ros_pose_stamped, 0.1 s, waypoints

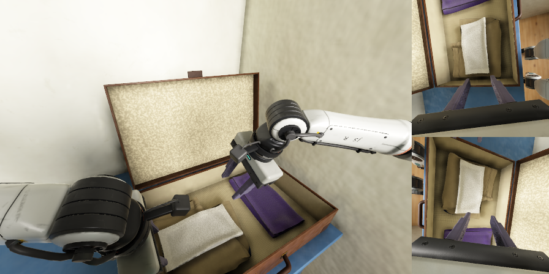R 430 -245 242, 36 13 -92, 93 -1 37, 59. L 372 -11 198, 28 -14 -95, -96 -8 -27, 60. Base. Head -24 30. Camera 153 -37 598, 79 -36 -50, -41 -91 0
right_pose: {position: {x: 0.4297, y: -0.2455, z: 0.2422}, orientation: {x: 0.688, y: 0.699, z: 0.177, w: 0.086}}
right_gripper: {position: 0.0589}
left_pose: {position: {x: 0.3724, y: -0.0114, z: 0.1984}, orientation: {x: -0.718, y: 0.678, z: -0.153, w: 0.045}}
left_gripper: {position: 0.0597}
base: {forward: 0.0000, left: 0.0000, turn_left: 0.000}
head: {pan: -0.422, tilt: 0.518}

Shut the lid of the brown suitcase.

right_pose: {position: {x: 0.4853, y: -0.2573, z: 0.3165}, orientation: {x: 0.678, y: 0.693, z: 0.206, w: 0.133}}
right_gripper: {position: 0.0570}
left_pose: {position: {x: 0.3690, y: 0.0360, z: 0.2237}, orientation: {x: -0.719, y: 0.676, z: -0.156, w: 0.049}}
base: {forward: 0.0000, left: -0.0001, turn_left: 0.000}
head: {pan: -0.405, tilt: 0.532}
